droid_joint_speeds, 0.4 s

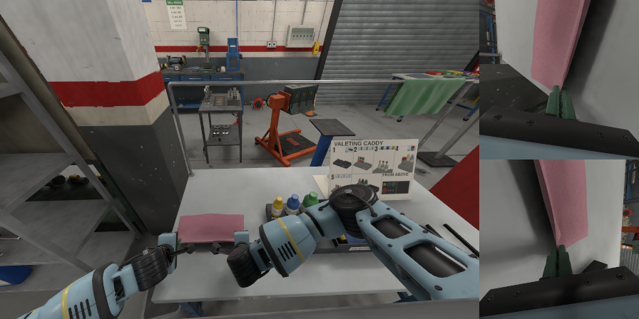R joints 77 12 -119 106 -160 82 28, 389 -25 827, 64 0 -77, 77 0 64, 3. L joints 26 46 -59 120 0 -71 158, 395 215 831, 65 1 -76, -76 1 -65, 3. Torso joints 516. Base. Camera 99 -5 1454, 79 -4 -62, -5 -100 0

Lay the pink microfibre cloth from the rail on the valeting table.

[-0.02, -0.01, -0.01, 0.02, -0.01, 0.02, 0.02, 0.97, -0.09, -0.02, 0.07, 0.02, -0.04, -0.02, -0.06, 0.97, 0.001, 0.000, 0.000, 0.000]
